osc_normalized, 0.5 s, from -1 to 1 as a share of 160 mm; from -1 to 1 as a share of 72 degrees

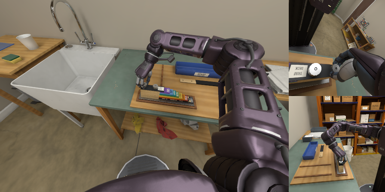R 466 -77 959, 0 0 -100, -57 82 0, 20, tips 13 23 105, 20 55 106, 5 56 105, -9 35 47, -18 35 42. Base. Camera 125 -15 1305, 61 -11 -78, -18 -98 0

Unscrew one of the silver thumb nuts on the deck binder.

[-0.008, -0.003, 0.004, -0.004, 0.000, -0.606, 0.30, -0.005, -0.031, 0.002, 0.002, 0.034, -0.005, 0.000, 0.034, 0.001, 0.001, -0.001, 0.019, 0.000, 0.000, 0.000, 0.000, 0.000, 0.000]
